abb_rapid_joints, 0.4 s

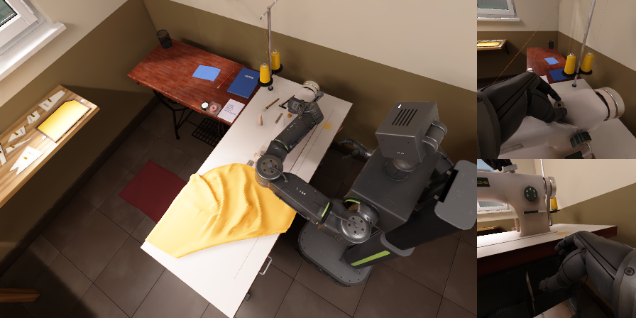R joints -61 -1 16 124 -39 20 100, 251 -253 734, 70 49 -53, 70 -62 36, 64, tips 13 1 105, 17 78 105, 3 77 106, -11 78 102, -23 79 90. L joints 96 5 -91 100 45 -66 130, 496 -196 1010, 9 -66 -74, -99 -14 0, 7, tips 13 -25 105, 13 -53 106, 6 -37 57, -8 -35 51, -18 -34 46. Torso joints 646. Base. Camera 152 500 1945, 37 -30 -88, -78 -61 -12
T_ROB_R: MoveAbsJ [-60.6,-1.5,16.2,124.4,-39.1,20.3,100.3], vmax, fine, tool0;
T_ROB_R: g_MoveTo 64.0;
T_ROB_R: Set_thumb [12.8,0.9,104.8];
T_ROB_R: Set_index [17.4,77.5,105.4];
T_ROB_R: Set_middle [2.9,77.4,105.6];
T_ROB_R: Set_ring [-10.7,78.2,102.4];
T_ROB_R: Set_little [-23.2,78.9,90.3];
T_ROB_L: MoveAbsJ [96.4,5.3,-91.3,100.3,45.5,-66.1,129.7], vmax, fine, tool0;
T_ROB_L: g_MoveTo 7.2;
T_ROB_L: Set_thumb [13.5,-24.9,104.5];
T_ROB_L: Set_index [13.1,-52.7,105.7];
T_ROB_L: Set_middle [5.6,-36.6,57.3];
T_ROB_L: Set_ring [-8.5,-35.0,50.9];
T_ROB_L: Set_little [-17.9,-33.9,45.7];
Set_torso [645.7];
Set_base [0.0,0.0,0.0];

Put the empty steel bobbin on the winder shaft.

T_ROB_R: Set_thumb [12.6,1.3,104.8];
T_ROB_R: Set_index [17.4,77.1,105.4];
T_ROB_R: Set_middle [2.9,77.1,105.6];
T_ROB_R: Set_ring [-10.6,77.7,102.4];
T_ROB_R: Set_little [-23.0,78.6,90.3];
T_ROB_L: MoveAbsJ [95.3,5.3,-91.9,100.5,44.0,-65.9,130.3], vmax, fine, tool0;
T_ROB_L: g_MoveTo 0.0;
T_ROB_L: Set_thumb [13.3,-29.7,103.3];
T_ROB_L: Set_index [13.8,-47.6,104.5];
T_ROB_L: Set_middle [5.6,-36.7,57.0];
T_ROB_L: Set_ring [-8.6,-34.9,50.6];
T_ROB_L: Set_little [-17.6,-34.0,45.1];
Set_base [0.0,-0.1,0.0];
